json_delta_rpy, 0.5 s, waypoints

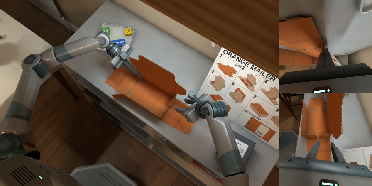R 665 -157 65, 9 56 -83, 98 -19 -2, 49. L 694 101 26, 1 -81 -58, 100 2 0, 2. Base. Camera 263 -349 1263, 26 30 -92, 60 -80 -9

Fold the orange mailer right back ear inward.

{"right": {"position": {"x": -23.9, "y": -64.9, "z": 2.7}, "rotation": {"roll": 0.4, "pitch": 3.3, "yaw": -21.9}, "grip": 0.00}, "left": {"position": {"x": -0.1, "y": -0.3, "z": -0.1}, "rotation": {"roll": 0.0, "pitch": -0.2, "yaw": 0.0}, "grip": 0.00}, "base": {"forward": -0.1, "left": 0.0, "turn_left": 0.0}}
